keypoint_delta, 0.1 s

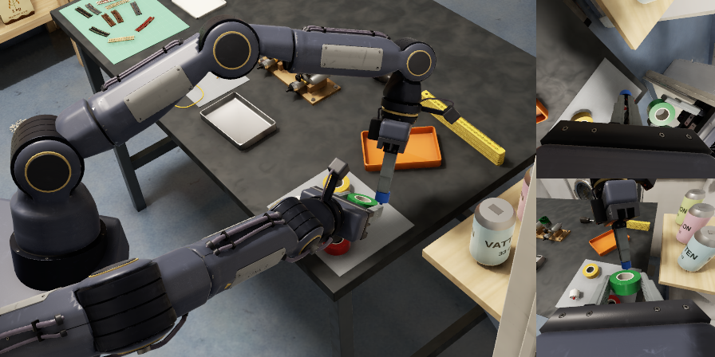R 56 962 842, 49 58 66, 81 -1 -59, 51. L 103 987 907, -24 83 -50, -19 -54 -82, 5. Camera 1088, -8 72 69, 99 10 0

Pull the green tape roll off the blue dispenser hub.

R500500500508500494492500506 L500540510513503500512498493
